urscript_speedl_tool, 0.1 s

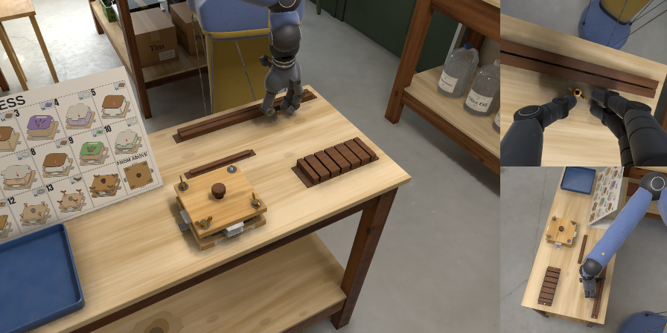R 89 738 985, 2 98 17, 79 -12 60, 23, tips 0 -23 177, 15 22 178, -15 22 179. Base. Camera 1626, 0 70 71, 100 0 0

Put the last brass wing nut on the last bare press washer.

speedl(in_tool([0.000, 0.000, 0.007, 0.00, 0.00, 0.00]), a=5)
rq_move(215)
set_thumb([0.000, 0.000, 0.000])
set_index([0.000, 0.000, 0.000])
set_middle([0.000, 0.000, 0.000])
set_base([0.000, 0.000, 0.00])
